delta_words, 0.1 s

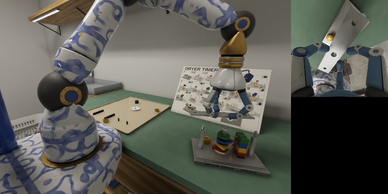R 236 176 383, 0 100 1, -15 1 -99, 44, tips 0 -36 135, 23 14 132, -23 15 132. Base. Camera 320, 0 29 96, 100 0 0

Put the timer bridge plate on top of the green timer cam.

R right 20 down 8 near 14 cw 5 close 14t500506498i500496499m500496499 B500500500
